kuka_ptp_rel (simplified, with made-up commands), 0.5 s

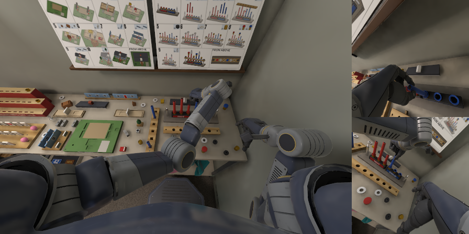R joints 95 20 -71 142 32 -107 1, 330 -274 231, 0 0 -100, 100 0 0, 72, tips 15 -12 123, 15 106 124, 6 43 74, -10 40 67, -22 39 60. L joints -55 61 29 41 -62 -84 70, 574 -111 161, 3 2 -100, -82 -57 -4, 2, tips 14 -34 124, 20 -58 126, 7 -45 63, -10 -43 56, -22 -41 51. Torso joints 650. Base. Camera 104 0 699, 56 2 -83, 3 -100 0

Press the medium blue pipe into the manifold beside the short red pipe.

R: PTP_REL {A1 -0.54, A2 0.35, A3 0.17, A4 -0.38, A5 0.01, A6 0.21, A7 0.34}
R: GRIP(71.5)
L: PTP_REL {A1 0.74, A2 -0.84, A3 -0.17, A4 -2.74, A5 0.21, A6 2.17, A7 2.36}
L: GRIP(0.0)
L: SET_thumb({thumb_x 0.7, thumb_y -2.6, thumb_z -1.1})
L: SET_index({index_x 0.1, index_y 1.2, index_z -0.8})
